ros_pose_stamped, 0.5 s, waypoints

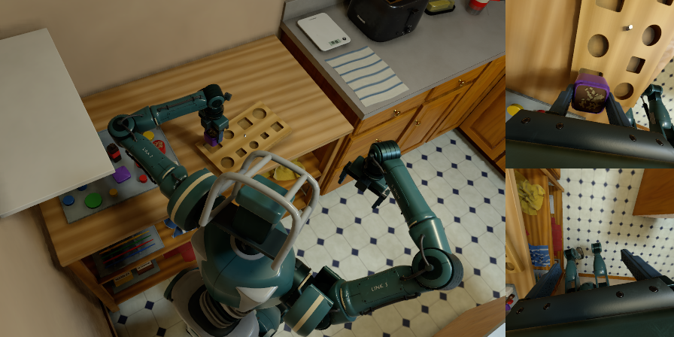R 386 -123 291, 1 0 -100, 0 -100 0, 110. L 338 419 104, 0 -1 -100, -10 -100 1, 55. Base. Camera -302 -172 1299, 45 28 -85, 65 -75 10
right_pose: {position: {x: 0.3864, y: -0.1234, z: 0.2914}, orientation: {x: 1.000, y: 0.000, z: 0.004, w: 0.002}}
right_gripper: {position: 0.1100}
left_pose: {position: {x: 0.3384, y: 0.4188, z: 0.1038}, orientation: {x: 0.999, y: -0.048, z: 0.001, w: 0.003}}
left_gripper: {position: 0.0554}
base: {forward: 0.0000, left: 0.0000, turn_left: 0.000}

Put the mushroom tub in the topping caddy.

right_pose: {position: {x: 0.3865, y: -0.1233, z: 0.2913}, orientation: {x: 1.000, y: 0.000, z: 0.004, w: 0.002}}
left_pose: {position: {x: 0.3376, y: 0.4196, z: 0.0918}, orientation: {x: 0.999, y: -0.049, z: 0.002, w: 0.003}}
left_gripper: {position: 0.0460}
base: {forward: -0.0001, left: -0.0002, turn_left: 0.000}
